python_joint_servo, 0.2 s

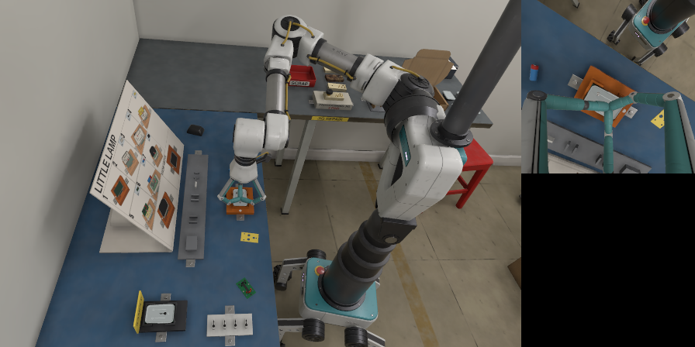R joints 102 28 -109 126 86 -74 -6, 455 -5 3, 0 1 -100, -23 97 1, 0, tips 0 -5 166, 6 4 167, -6 4 167. Torso joints 293. Base. Camera 393 627 864, 1 -67 -74, -98 -15 12
arm.servo_j([1.782, 0.486, -1.898, 2.197, 1.499, -1.286, -0.097])
arm.gripper.move(0.000)
arm.move_thumb(0.000, -0.005, 0.166)
arm.move_index(0.006, 0.004, 0.167)
arm.move_middle(-0.006, 0.004, 0.167)
torso.move(0.293)
base.move(0.000, 0.000, 0.000)

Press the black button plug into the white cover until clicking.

arm.servo_j([1.755, 0.480, -1.918, 2.186, 1.466, -1.272, -0.093])
arm.move_thumb(0.000, -0.003, 0.167)
arm.move_index(0.003, 0.002, 0.167)
arm.move_middle(-0.002, 0.001, 0.167)
